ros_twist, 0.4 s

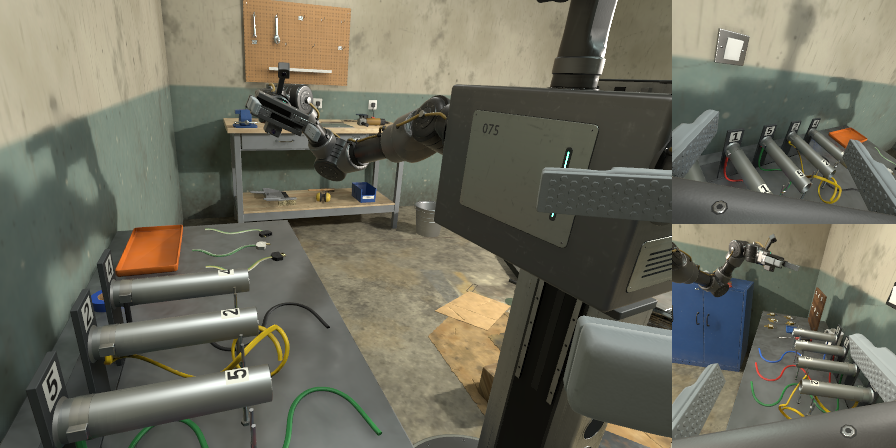R 413 -292 361, 14 99 -7, 91 -10 40, 110. L 504 340 391, 68 -73 -7, -72 -69 9, 110. Base. Camera 634 412 442, -40 -85 -36, -91 41 4

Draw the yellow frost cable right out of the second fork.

right_twist: {linear: {x: -0.001, y: 0.000, z: 0.000}, angular: {x: 0.00, y: 0.00, z: 0.00}}
right_gripper: {position: 0.110}
left_twist: {linear: {x: -0.001, y: 0.000, z: 0.000}, angular: {x: 0.00, y: 0.00, z: 0.00}}
left_gripper: {position: 0.110}
cmd_vel: {linear: {x: -0.195, y: 0.000}, angular: {z: 0.000}}
